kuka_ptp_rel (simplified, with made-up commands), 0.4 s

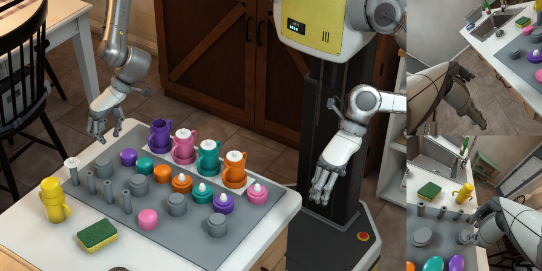R joints 101 55 -115 82 -106 50 -97, 734 -274 161, -1 0 -100, 91 -41 -1, 24, tips 15 30 134, 26 71 135, 7 71 135, -11 44 71. L joints 28 76 -35 136 44 -75 65, 552 333 183, 1 0 -100, -100 -1 -1, 104, tips 9 10 133, 25 -112 135, 7 -113 135, -11 -113 131. Torso joints 839. Base. Camera 1700 908 1366, -59 -51 -63, -63 77 -3

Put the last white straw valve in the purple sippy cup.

R: PTP_REL {A1 -7.85, A2 -3.96, A3 4.39, A4 -22.31, A5 10.67, A6 -4.72, A7 -21.38}
L: PTP_REL {A1 -0.10, A2 0.09, A3 0.07, A4 0.11, A5 -0.02, A6 0.04, A7 0.05}
